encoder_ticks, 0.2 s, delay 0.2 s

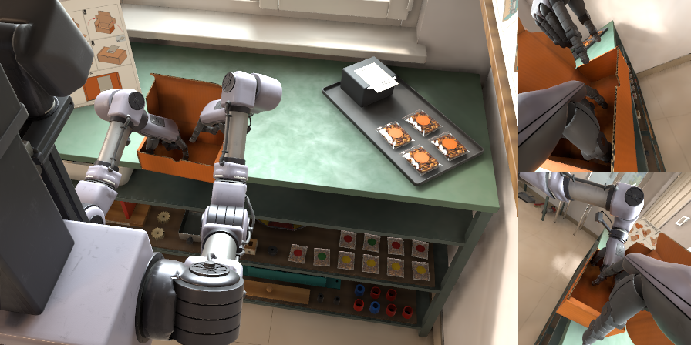R joints 47 -7 78 39 -108 -58, 617 -83 907, 1 11 -99, 16 98 11, 69, tips 15 -12 123, 26 102 126, 5 43 75, -11 40 66, -27 37 60. L joints 42 -14 69 22 -93 -54, 625 51 816, -3 -1 -100, -38 93 0, 45, tips 15 -5 124, 24 -87 126, 5 -43 73, -11 -40 64, -27 -38 58. Torso joints 357. Base. Camera -281 -364 1866, 64 12 -76, 16 -99 -2
2586,1965,2930,2496,816,1393,69,15,-12,123,26,102,126,5,43,75,-11,40,66,-27,37,60,2528,1886,2835,2298,987,1432,45,15,-5,124,24,-87,126,5,-43,73,-11,-40,64,-27,-38,58,357,0,0,2048

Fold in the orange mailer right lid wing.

2509,2070,3053,2632,946,1481,49,15,4,124,24,87,125,5,43,74,-11,40,66,-27,38,60,2496,1888,2837,2301,1000,1418,43,15,-7,125,24,-85,126,5,-43,73,-11,-40,65,-27,-37,59,356,0,0,2048
